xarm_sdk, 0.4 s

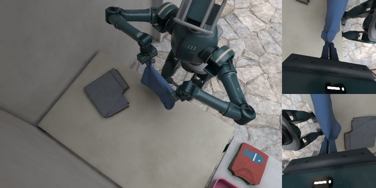R 316 -72 326, 1 16 -99, 100 -9 0, 5. L 342 172 324, -2 -27 -96, -99 10 0, 4. Base. Camera 766 427 1498, -23 -31 -92, -75 67 -4
right.set_servo_cartesian([316.1, -71.6, 325.6, -179.9, -9.4, 84.8])
right.set_gripper_position(35)
left.set_servo_cartesian([341.6, 172.2, 324.2, -179.7, -15.9, -96.0])
left.set_gripper_position(33)
base.move(0.0, 0.0, 0.0)

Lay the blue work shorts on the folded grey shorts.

right.set_servo_cartesian([316.0, -71.9, 326.1, -179.9, -9.4, 84.7])
right.set_gripper_position(0)
left.set_servo_cartesian([341.5, 172.5, 324.6, -179.7, -15.9, -96.0])
left.set_gripper_position(0)
base.move(7.9, -27.5, 0.0)
